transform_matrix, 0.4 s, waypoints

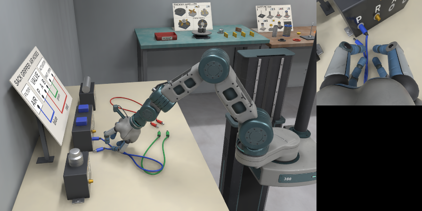R -114 -641 39, -37 -56 -74, -29 83 -48, 35, tips 0 -27 157, 27 0 157, 0 27 158, -25 0 157. Base. Camera 970 -612 747, -88 13 -45, 15 99 0
matrix: -0.881 -0.292 -0.373 -0.114 -0.035 0.826 -0.562 -0.641 0.472 -0.482 -0.738 0.039; gripper: 0.035; thumb: 0.000 -0.027 0.157; index: 0.027 0.000 0.157; middle: 0.000 0.027 0.158; ring: -0.025 0.000 0.157
base: 0.000 0.000 0.000

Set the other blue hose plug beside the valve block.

matrix: -0.881 -0.292 -0.373 -0.113 -0.036 0.827 -0.562 -0.641 0.473 -0.481 -0.738 0.023; gripper: 0.024; thumb: 0.000 -0.021 0.157; index: 0.022 0.000 0.157; middle: 0.000 0.022 0.157; ring: -0.021 0.000 0.158
